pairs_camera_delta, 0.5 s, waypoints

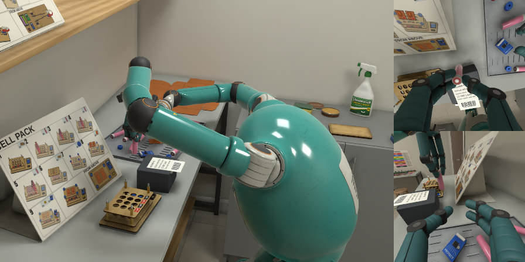R -204 -1 1789, -45 55 -71, -89 -23 39, 22, tips 0 -20 146, 12 19 147, -12 19 146. L -202 16 1633, -10 93 35, 52 -25 82, 8, tips 0 12 145, 12 -14 146, -12 -13 146. Base. Camera 858, 6 -91 -41

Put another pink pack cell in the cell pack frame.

R: position x=-33 y=-36 z=+82 rotation rx=+27.7 ry=+7.8 rz=-12.2 grip=+1 thumb thumb_x=+0 thumb_y=+0 thumb_z=+1 index index_x=+0 index_y=+0 index_z=+0 middle middle_x=+0 middle_y=-1 middle_z=+1 | L: position x=+10 y=+54 z=-124 rotation rx=-0.2 ry=+0.1 rz=-0.3 grip=-8 thumb thumb_x=+0 thumb_y=-9 thumb_z=-4 index index_x=+0 index_y=+9 index_z=-3 middle middle_x=+0 middle_y=+6 middle_z=-2 | base forward=+0 left=+0 turn_left=+0.0
